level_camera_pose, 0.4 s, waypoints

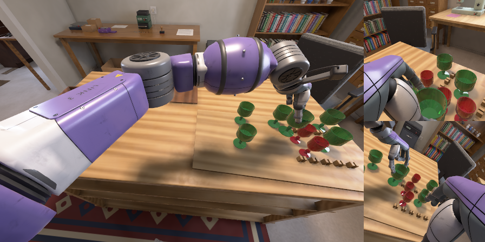R 404 166 39, 0 100 0, 34 0 94, 96, tips 15 -12 123, 21 106 124, 4 106 125, -13 107 122. L 372 293 297, 38 87 -32, -63 0 -77, 33, tips 15 -14 124, 15 -80 125, 7 -44 67, -10 -40 59. Base. Head 20 48. Camera 457, 0 74 67, 100 0 0
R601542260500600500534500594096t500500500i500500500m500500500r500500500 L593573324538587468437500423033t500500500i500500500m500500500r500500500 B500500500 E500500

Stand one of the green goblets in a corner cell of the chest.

L577557325538587468436500423018t501487499i501513498m500500497r500499498
